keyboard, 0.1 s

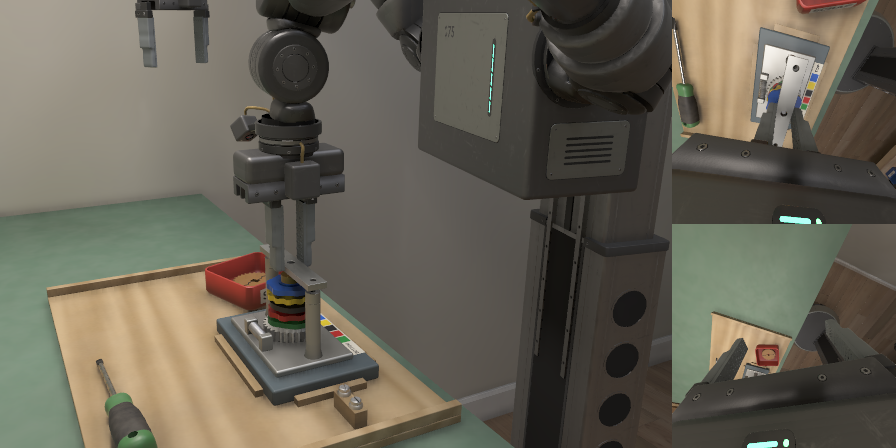R -257 70 1119, 0 100 0, 49 0 87, 110. L -50 259 703, 0 100 0, 89 0 45, 21. Camera 1239, 0 30 95, 100 0 0

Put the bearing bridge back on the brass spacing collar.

L> f1 x21
